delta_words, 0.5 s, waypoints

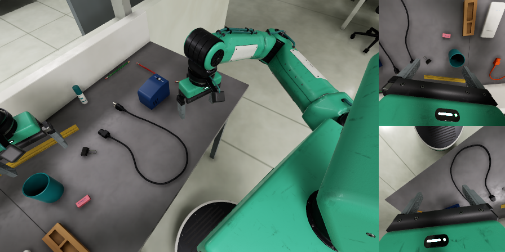R 41 475 385, -1 100 1, -83 0 -56, 104. L -358 452 197, 0 100 0, -76 0 -64, 110. Camera 686, 3 84 55, 100 -3 0

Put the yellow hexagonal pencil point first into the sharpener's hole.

R left 5 down 15 away 81 tipaway 5 cw 30 tipleft 2 close 19 L right 1
